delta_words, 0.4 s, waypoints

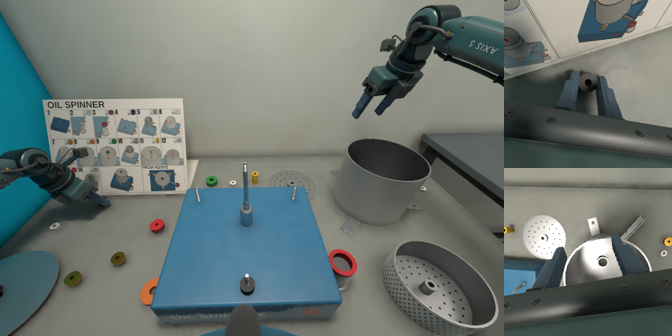R 318 222 533, -9 94 33, 96 -1 29, 65. L -459 461 428, 18 93 33, 88 0 -47, 25. Base. Head -2 38. Camera 483, 0 62 79, 100 0 0

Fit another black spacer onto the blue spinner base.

R right 0 L right 47 up 47 near 13 close 8 B500500500 E500500
